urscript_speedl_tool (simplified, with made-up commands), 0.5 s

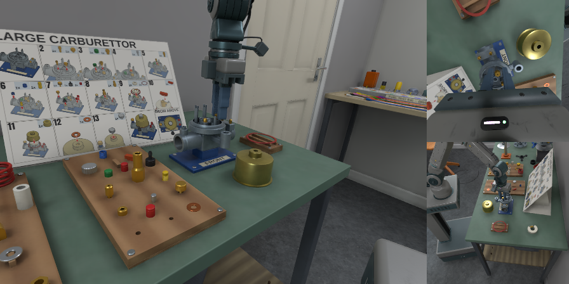R 24 142 562, 0 100 0, 42 0 -91, 19. Camera 243, 3 36 93, 100 -7 0

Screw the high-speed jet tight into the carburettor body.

speedl(in_tool([-0.005, -0.008, 0.000, -0.01, 0.00, -2.07]), a=5)
rq_move(216)
